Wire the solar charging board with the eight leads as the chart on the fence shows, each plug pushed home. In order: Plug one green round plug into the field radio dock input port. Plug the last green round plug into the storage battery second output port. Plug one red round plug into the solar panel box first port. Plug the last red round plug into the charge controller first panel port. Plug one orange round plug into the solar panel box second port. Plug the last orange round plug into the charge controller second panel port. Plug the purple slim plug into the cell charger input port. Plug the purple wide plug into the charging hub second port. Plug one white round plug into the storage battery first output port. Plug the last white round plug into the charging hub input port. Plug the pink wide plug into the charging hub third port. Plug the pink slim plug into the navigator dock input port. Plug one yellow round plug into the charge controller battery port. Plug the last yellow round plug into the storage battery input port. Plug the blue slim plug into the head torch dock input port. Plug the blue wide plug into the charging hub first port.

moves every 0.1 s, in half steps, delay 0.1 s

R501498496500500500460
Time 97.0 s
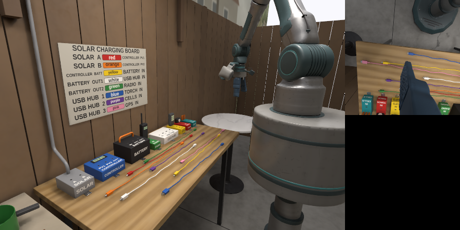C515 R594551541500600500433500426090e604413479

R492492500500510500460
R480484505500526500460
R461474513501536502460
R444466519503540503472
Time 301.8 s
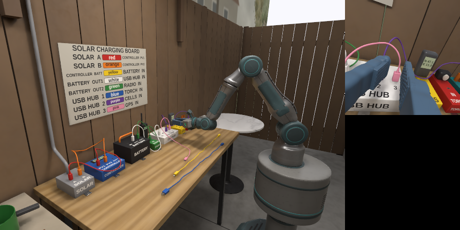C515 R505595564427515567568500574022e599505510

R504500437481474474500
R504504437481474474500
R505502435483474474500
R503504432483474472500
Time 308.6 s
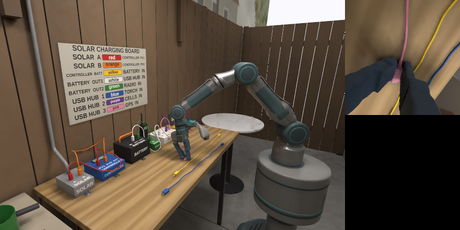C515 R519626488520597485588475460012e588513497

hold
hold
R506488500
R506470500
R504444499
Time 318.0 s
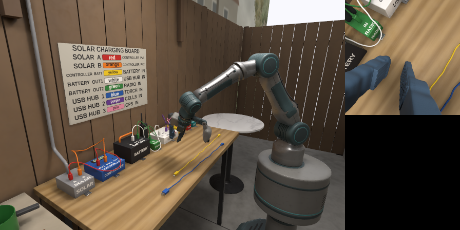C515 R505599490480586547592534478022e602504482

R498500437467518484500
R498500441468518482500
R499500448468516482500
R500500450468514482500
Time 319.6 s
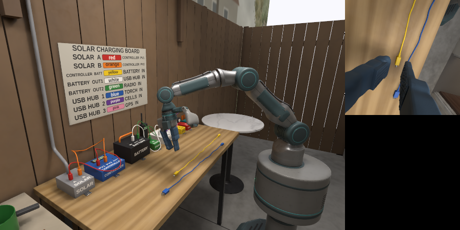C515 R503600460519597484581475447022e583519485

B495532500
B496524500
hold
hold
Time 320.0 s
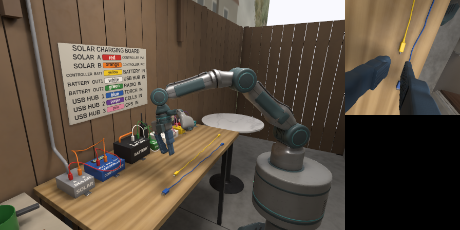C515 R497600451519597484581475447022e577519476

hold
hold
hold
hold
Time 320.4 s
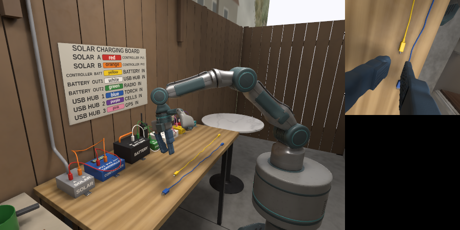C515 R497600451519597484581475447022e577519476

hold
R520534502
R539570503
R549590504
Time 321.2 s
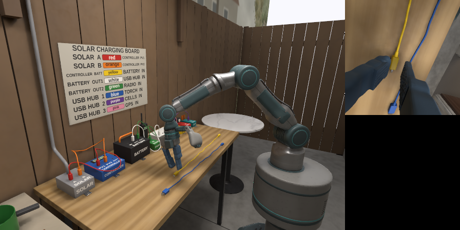C515 R506620451519597484582475448022e579516476

R503524503
R502514501
R502508501
R504504501
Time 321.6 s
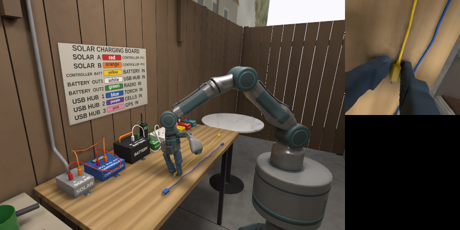C515 R507626452519597484582476448022e578518476

R504504501
hold
R504504499499500498479
hold
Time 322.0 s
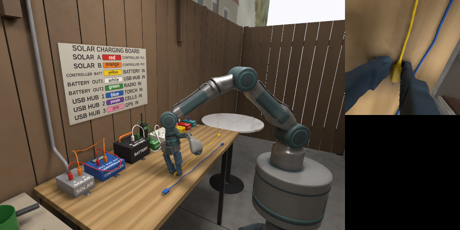C515 R507626452518597484582476448021e578518476

hold
R504502499
hold
hold
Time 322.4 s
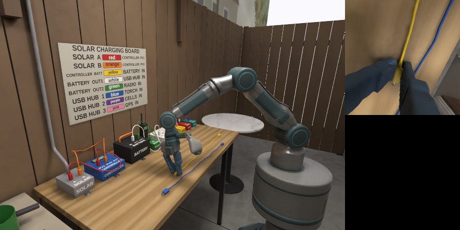C515 R507627452519597484582475448012e577519476

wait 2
R504486499
R504468499
R504444499
R501432502501500502500
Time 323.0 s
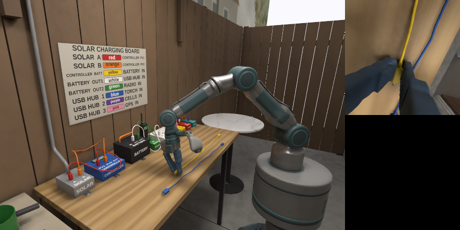C515 R507623452519597484582475448012e578518476

R499436510510492507500
R496448515519482512500
R491462518525476516500
R484472520527474514500
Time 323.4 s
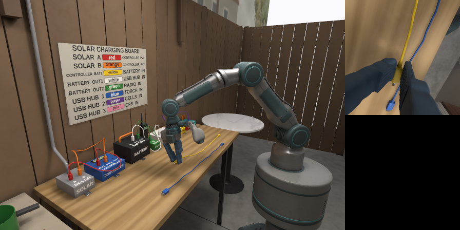C515 R506611454515599493587484453012e583513475

R477482522529474515500
R473486521530474513500
R474488519530474513500
R472486519530476513500
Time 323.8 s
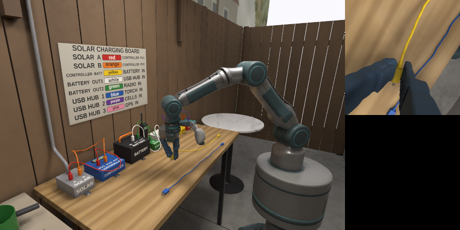C515 R501609458506599512594499466012e585512471

R470486518530476513500
R468486516528476510500
R467486513528474510500
R467486513530474511500
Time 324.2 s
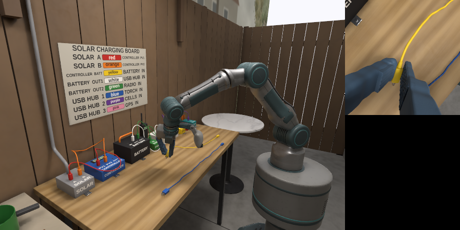C515 R494606462493594534598512487012e585513467

R466484511530474511500
R466484511531476509500
R464484508531476509500
R463486506531476509500
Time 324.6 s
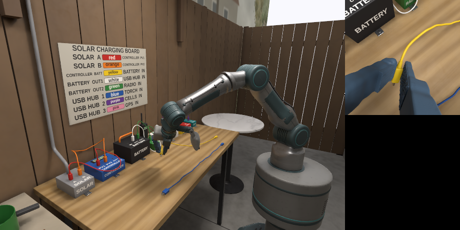C515 R487604464480584551598518508012e584515463

R462484503531474509500
R462482501531474509500
R463482499531474509500
R464482496531476509500
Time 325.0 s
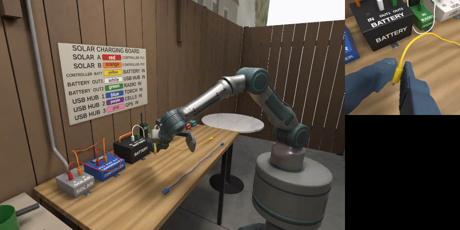C515 R479601465468572562594519527012e582518459

R462484493531476507500
R463484491529476507500
R464482489529474507500
R465482485529474507500
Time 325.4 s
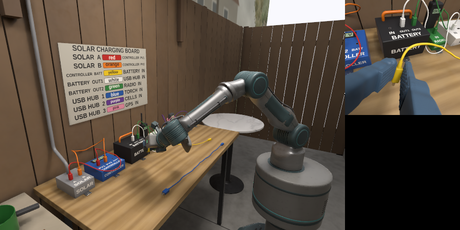C515 R470598464452554569586515549012e580522455

R465482484531474507500
R466482480531474507500
R469482478530474505500
R469484476530474505500
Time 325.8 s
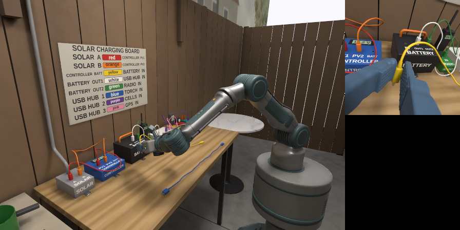C515 R462595460437537568575505566012e579525453

R463486477529474507500
R453492482531476507500
R431506501526482510500
R413520520521488512500
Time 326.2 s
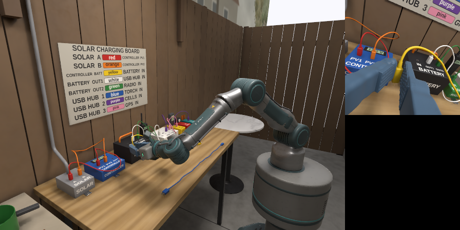C515 R453594456425521563563491578012e576529451

R405530539513496514500
R409532548506504516500
R413530554498508520500
R423528550493508523500
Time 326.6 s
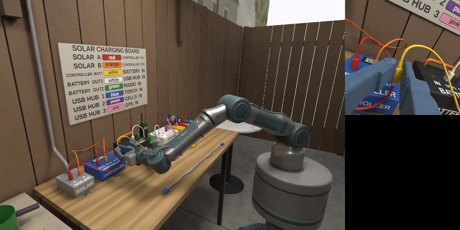C515 R436599463423510563562490578012e564547453

R453516534
R485504516498502508500
R503492503
hold
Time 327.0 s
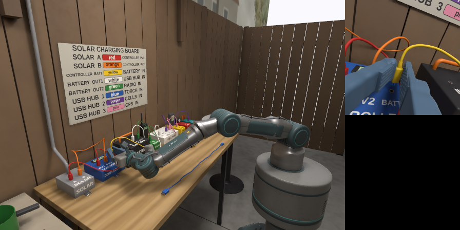C515 R425604470425504566566499575012e557563456

hold
R504504501
R504508501
R504510501501500498500
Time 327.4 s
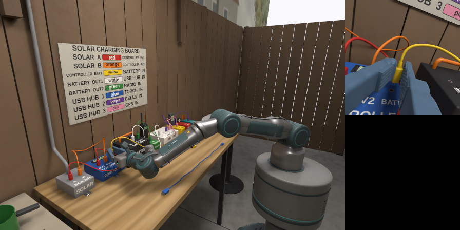C515 R426605470425504566566499575012e557563456

R504506501
R504504501
R504506501
R504508501
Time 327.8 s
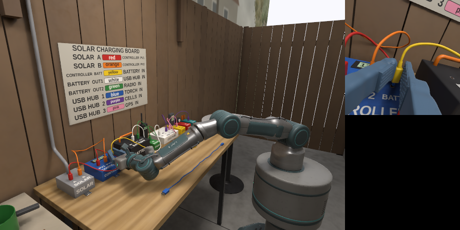C515 R426606471425505566566498575012e557564456

R503512503
R503518503500500500500
R503524503
R503528503
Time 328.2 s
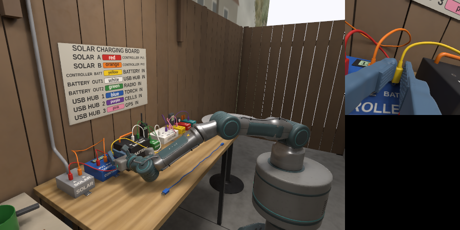C515 R426608470425503566566500575011e557566455

R503534503
R503536503
R503540503
R501544502
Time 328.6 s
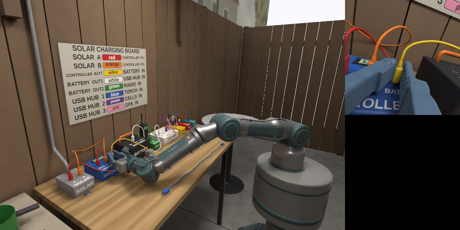C515 R426609470425502566566500575011e556568455

R501542504
R501528504
R501510504
R501500504
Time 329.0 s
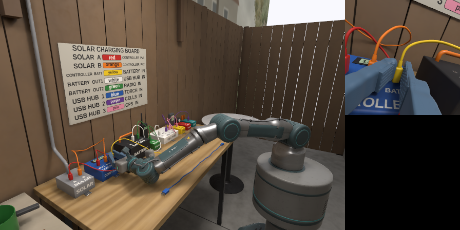C515 R426609470425502566566500575011e556569455

R503494505
hold
hold
R503492505500500500510
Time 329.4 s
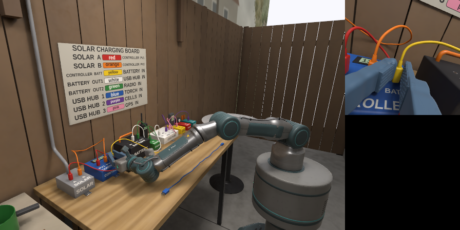C515 R426609470425504566566499575011e557566455

R503492505500500500506
hold
R503494503
hold
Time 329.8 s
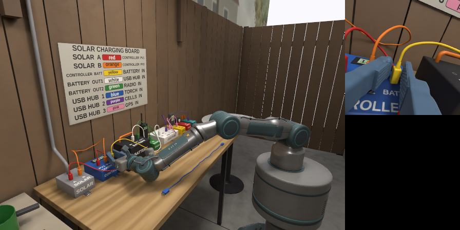C515 R426609471425504566566499575018e557565456

R512496495
R522490488
R533480479
R539470472
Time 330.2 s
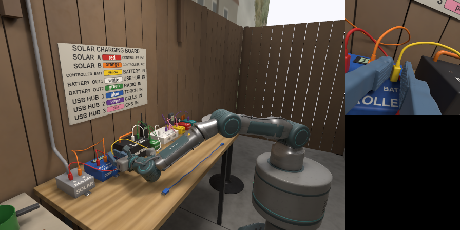C515 R427608470425504566566499575018e557563455

R544444484493500496500
R548424501486502490504
R557432533478504481500
R562466558474506476500
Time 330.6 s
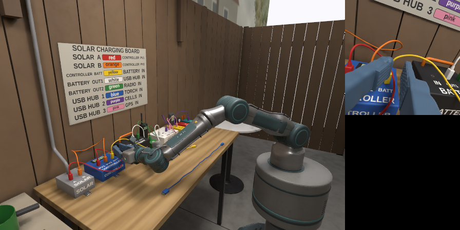C515 R437597467425511565566500575019e563548454

R569492577472508473500
R574502580471512473500
R581506578467514476500
R586506577467514478500
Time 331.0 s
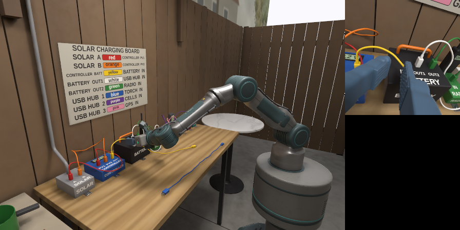C515 R451595481433537565570503571022e573527463

R592506577468516480500
R595504576468518482500
R596504572469520485500
R597502568470520487500
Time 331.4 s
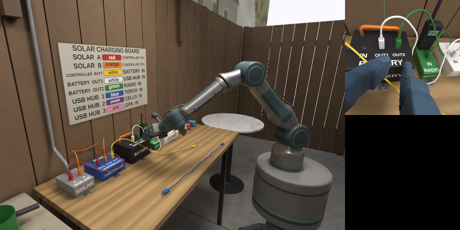C515 R469597496446559560578510562022e584512473

R597504566470522487500
R600502565470524489500
R601502561472526490500
R603502559474528490500
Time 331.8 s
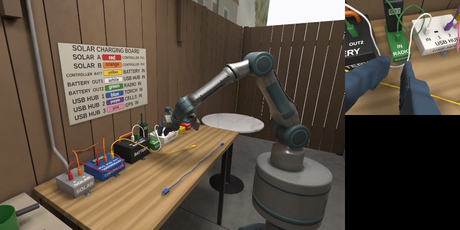C515 R487598508457572554586515549022e596502481

R605502556474530490500
R604502551473532492500
R602502544473532492500
R599502539473532492500
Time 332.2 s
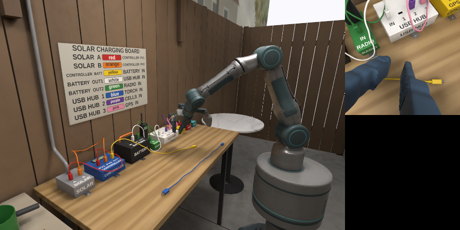C515 R508598518471584546595518527022e609495488

R595502532473532492500
R591500524475532493500
R580500511473530492500
R568500497473530494500
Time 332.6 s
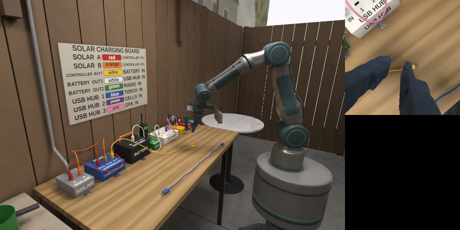C515 R529599525485593533599516500022e619491491

R542500493476554505500
R518498497482586518500
R504498499486606525500
R502498499488610526500
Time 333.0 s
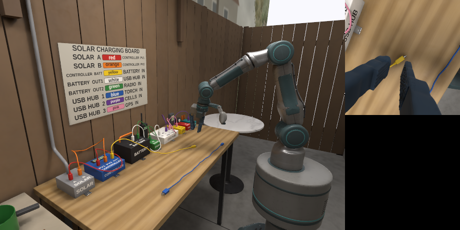C515 R536599524490597523591518462022e624490493

R502498499490612526500
R502498501490612526500
R502498501490612528500
R502496501488610528500
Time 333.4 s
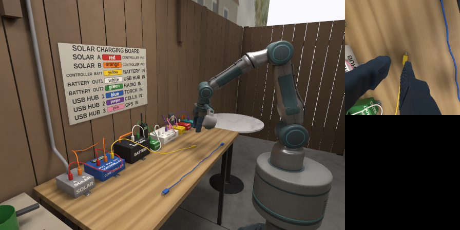C515 R536600524491597524523525406022e623490493

R502496501488610528500
R502496501490612528500
R504498501490612528500
R504498499490612528500
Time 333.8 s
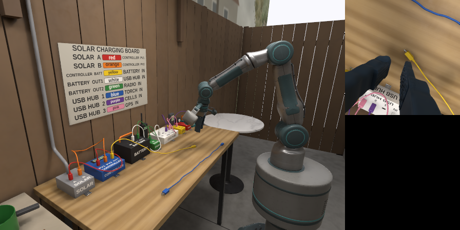C515 R536599524491597524444515418022e623490493

R502498501488612528500
R502498501488610528500
R502498501490610526500
R502496499490612526500
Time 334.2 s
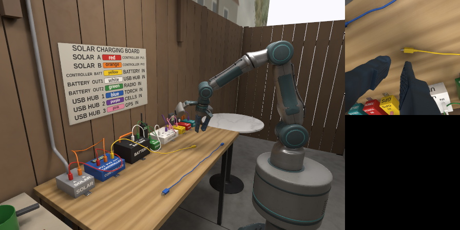C515 R536600524490597523402494482022e623490493

R502496499490612526500
R502498501490612528500
R502498501490612528500
R502498499490608526500
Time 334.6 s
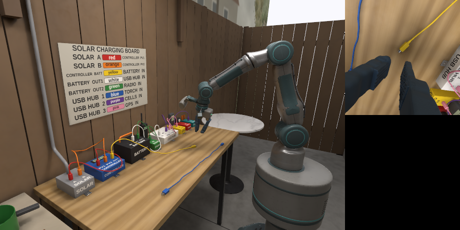C515 R536599524491597523416480550022e623490493

R504496499492576519500
hold
R502498501499506502500
R502498501
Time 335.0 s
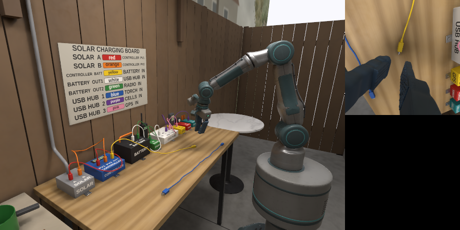C515 R536599524490597523456475586022e624490493

R502500501
R492526506500498500500
R478562512500496500500
R468588518501494498500
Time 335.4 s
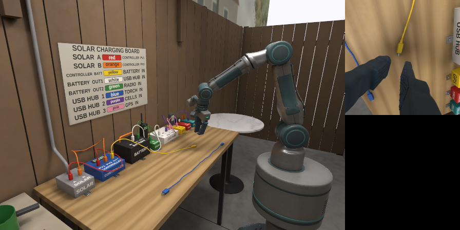C515 R535601524490597523456475586022e622490493

R466590515500494500500
R477574508
R487556500
R496538499
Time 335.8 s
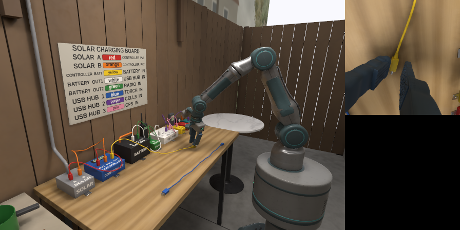C515 R528620528490597523453475585022e608496497

R501528498
R502516501
R502510499
R502504501
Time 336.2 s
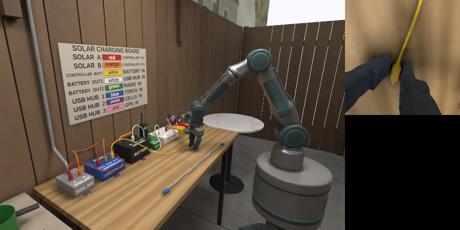C515 R528626527490597523453475585021e603499498

R502504501
hold
R502504501502500501479
hold
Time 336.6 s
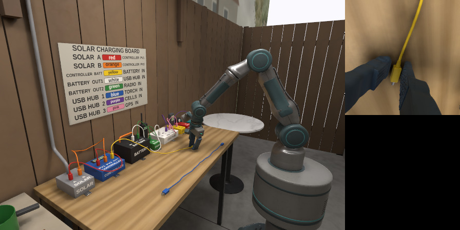C515 R528626527490597522453475585021e603499498

hold
hold
hold
hold
hold
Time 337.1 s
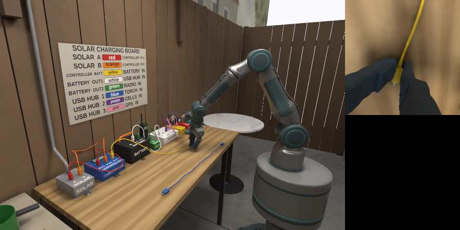C515 R528626527489597523453475585012e603499498

hold
R501488502
R501470502
R502444501
R502430499499500502500
R495434496494504513500
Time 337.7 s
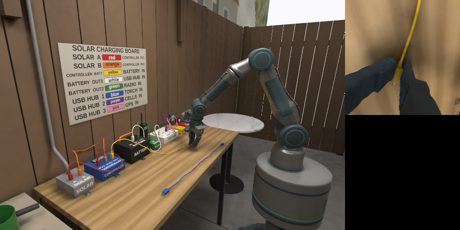C515 R528623527489597523453475585012e606497497

R484448491489508524500
R471462485487510532500
R460468480485508535500
R453474476485508535500
